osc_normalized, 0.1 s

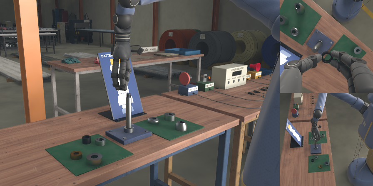R 749 -89 245, 0 1 -100, -37 93 1, 25, tips 0 -25 176, 15 23 178, -15 23 178. Base. Camera -11 777 508, 59 -76 -25, -79 -61 1

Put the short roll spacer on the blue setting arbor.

[0.035, -0.060, 0.005, 0.000, 0.000, 0.000, 0.86, 0.000, 0.000, 0.000, 0.000, 0.000, 0.000, 0.000, 0.000, 0.000, 0.000, 0.000, 0.000]
